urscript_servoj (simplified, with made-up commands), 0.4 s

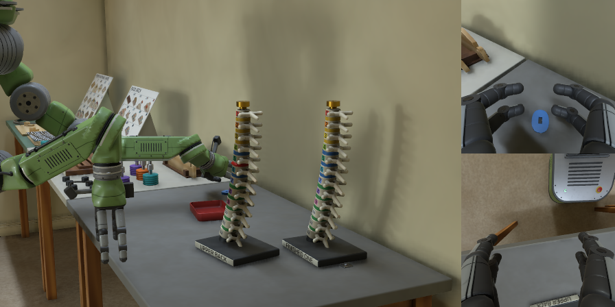R joints 31 -41 61 98 108 161 -13, 312 -337 67, 0 0 -100, 0 100 0, 126, tips 18 -74 147, 18 74 147, -18 74 147, -18 -74 147. L joints -5 24 16 47 109 64 -38, 745 301 52, 62 60 -50, 70 -72 0, 41, tips 18 29 131, 18 -29 130, -18 -29 130, -18 29 130. Torso joints 618. Base. Camera 213 -1713 520, 25 95 -19, 97 -26 -1
right: servoj([0.5443, -0.7091, 1.0564, 1.7017, 1.8893, 2.8158, -0.2261])
right: rq_move(0)
right: set_thumb([0.018, -0.074, 0.147])
right: set_index([0.018, 0.074, 0.147])
right: set_middle([-0.018, 0.074, 0.147])
right: set_ring([-0.018, -0.074, 0.147])
left: servoj([-0.0928, 0.4271, 0.2788, 0.8261, 1.9005, 1.1103, -0.6656])
left: rq_move(171)
left: set_thumb([0.018, 0.029, 0.131])
left: set_index([0.018, -0.029, 0.130])
left: set_middle([-0.018, -0.029, 0.130])
left: set_ring([-0.018, 0.029, 0.130])
set_torso([0.618])
set_base([0.000, 0.000, 0.0000])

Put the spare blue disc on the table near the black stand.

left: servoj([-0.0969, 0.4147, 0.2382, 0.8151, 1.9039, 1.0090, -0.6043])
left: rq_move(170)
left: set_thumb([0.018, 0.030, 0.131])
left: set_index([0.018, -0.028, 0.131])
left: set_middle([-0.018, -0.028, 0.131])
left: set_ring([-0.018, 0.028, 0.131])
set_base([0.000, 0.000, 0.0002])
